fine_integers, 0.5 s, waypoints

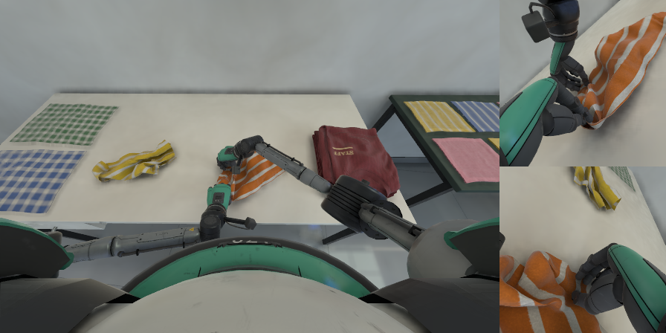R 469 96 796, 1 1 -100, 35 94 1, 17, tips 14 31 125, 21 63 125, 4 63 126, -13 64 121, -28 65 110. L 324 84 827, 29 1 -96, -96 0 -29, 0, tips 10 -49 123, 21 -46 124, 6 -56 129, -13 -47 122, -27 -49 109. Base. Head 0 56. Camera 79 0 1421, 54 0 -84, 0 -100 0
46944,9583,79632,5518,30869,162,1675,1446,3112,12454,2081,6291,12549,415,6283,12553,-1257,6375,12140,-2760,6460,10965,32374,8385,82665,-20540,20621,-3036,0,1023,-4903,12330,2081,-4563,12404,555,-5557,12890,-1258,-4688,12181,-2703,-4857,10909,0,0,0,-6,9794

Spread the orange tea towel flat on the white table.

47000,9461,79280,5516,30877,152,0,1462,4064,12488,2082,5251,12560,416,5224,12557,-1257,5424,12143,-2769,5305,10918,32414,8390,82743,-20663,20614,-2950,0,1930,-8165,10515,1876,-2947,11542,491,-3675,11932,-1257,-4709,12179,-2752,-4929,10907,4,-10,0,-6,9781
